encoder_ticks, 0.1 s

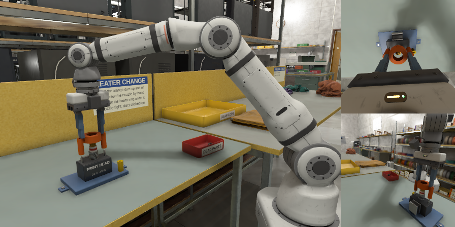R joints 1 33 68 0 78 36, 683 -8 153, 0 0 -100, -60 -80 0, 52. Torso joints 481. Base. Camera 353 624 358, 13 -97 -22, -99 -13 -1
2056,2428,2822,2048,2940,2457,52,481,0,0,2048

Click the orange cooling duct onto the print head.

2056,2428,2828,2048,2933,2457,42,481,0,0,2048
